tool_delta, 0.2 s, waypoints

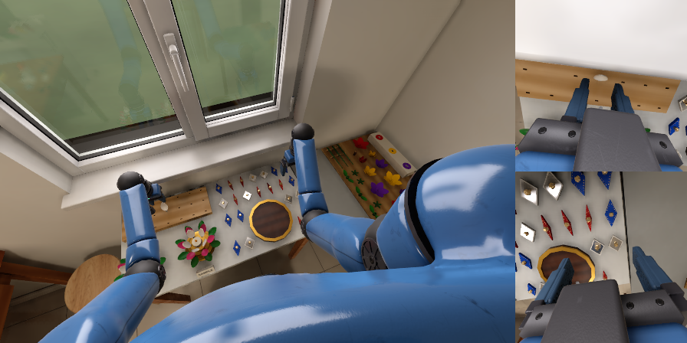R 160 742 506, 0 100 0, 94 0 33, 94. L -436 798 381, -6 98 18, 95 0 30, 37. Base. Camera 1705, 0 83 55, 100 0 0

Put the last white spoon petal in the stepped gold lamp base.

R500500500 L500501530501500496500 B500500500
